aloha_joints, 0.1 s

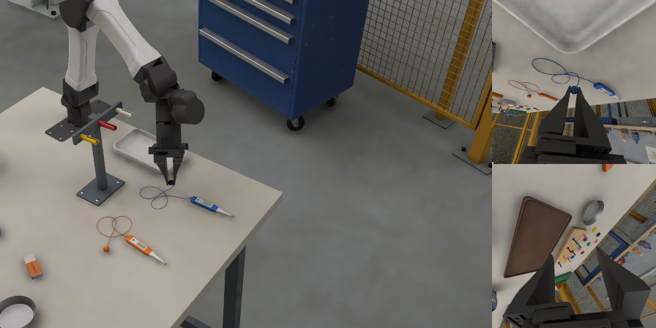R joints -10 -37 137 39 83 36, 306 -298 126, 66 0 -75, 53 72 46, 75. L joints 5 13 111 31 67 -43, 442 231 41, 35 -42 -84, 79 62 2, 13. Camera 1182 -608 1062, -41 64 -65, 82 57 5
[0.081, 0.222, 1.943, 0.547, 1.174, -0.745, 0.17, -0.181, -0.650, 2.398, 0.685, 1.454, 0.635, 1.00]

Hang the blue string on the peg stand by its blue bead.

[0.039, 0.135, 1.901, 0.646, 1.177, -0.706, 0.15, -0.181, -0.650, 2.398, 0.685, 1.454, 0.635, 1.00]
